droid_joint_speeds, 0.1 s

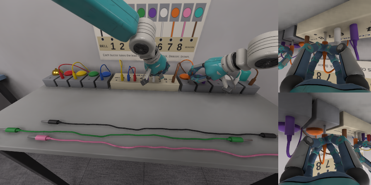R joints 57 63 -77 101 35 -26 6, 575 -242 84, 67 38 -64, 4 84 54, 4, tips 0 -3 119, 6 0 121, 0 15 121, -15 0 121. L joints 94 11 -108 67 57 -29 28, 586 -96 89, 55 -40 -73, -4 86 -50, 5, tips 0 5 120, 5 0 120, 0 -14 120, -15 0 121. Torso joints 429. Base. Head 0 35. Camera 165 0 278, 82 0 -57, 0 -100 0

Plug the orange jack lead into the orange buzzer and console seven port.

[-0.15, -0.11, 0.03, -0.15, -0.14, 0.08, 0.01, 1.00, 0.000, 0.000, 0.000, 0.000, 0.000, 0.000, 0.000, 0.000, 0.000, 0.000, 0.000, 0.000, -0.18, -0.10, -0.01, -0.16, -0.16, 0.05, 0.04, 1.00, 0.000, -0.014, -0.015, -0.019, 0.000, -0.018, 0.000, 0.011, -0.020, 0.019, 0.000, -0.019, 0.000, 0.000, 0.000, 0.00, 0.00, 0.00]
